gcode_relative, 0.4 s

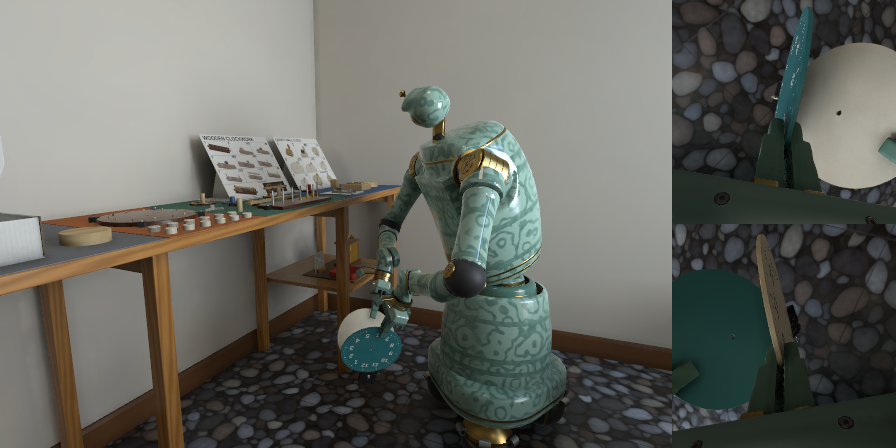R 417 -62 425, 33 33 -88, 0 -93 -36, 3. L 415 77 420, 34 -33 -88, 0 -94 35, 3. Base. Camera 694 1308 983, -11 -98 -17, -99 11 -2

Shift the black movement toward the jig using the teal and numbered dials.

T1 G91 G1 X0.1 Y-0.1 Z5.4 A0.0 B0.0 C0.0 S0.0
T2 G91 G1 X0.2 Y0.4 Z5.0 A0.0 B0.0 C0.0 S0.0
